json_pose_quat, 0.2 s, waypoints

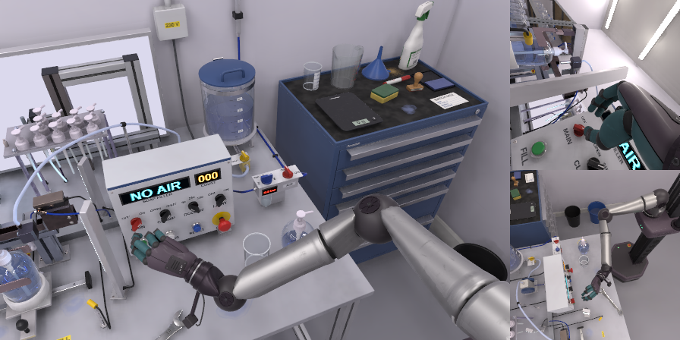R 638 449 1029, 94 28 -21, -5 69 72, 24, tips 15 27 124, 24 67 125, 6 66 125, -10 40 66, -21 39 59. Camera 29 418 1756, 69 -28 -67, -37 -93 0
{"arm": {"position": [0.638, 0.449, 1.029], "rotation": [0.534, 0.205, 0.750, 0.333], "gripper": 0.024, "thumb": [0.015, 0.027, 0.124], "index": [0.024, 0.067, 0.125], "middle": [0.006, 0.066, 0.125], "ring": [-0.010, 0.040, 0.066], "little": [-0.021, 0.039, 0.059]}}

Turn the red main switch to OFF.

{"arm": {"position": [0.657, 0.452, 1.027], "rotation": [0.535, 0.208, 0.749, 0.331], "index": [0.024, 0.066, 0.125], "ring": [-0.010, 0.040, 0.065], "little": [-0.022, 0.039, 0.059]}}
